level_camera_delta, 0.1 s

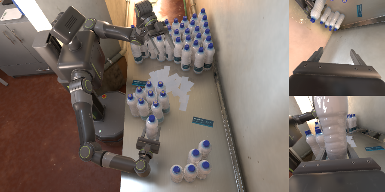R -94 970 387, 23 13 96, 96 10 -25, 59. L -1 680 654, 40 50 -77, 71 35 60, 90. Camera 1151, -12 85 51, 99 14 0

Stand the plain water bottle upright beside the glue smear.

R475540485499506493489 L499500500
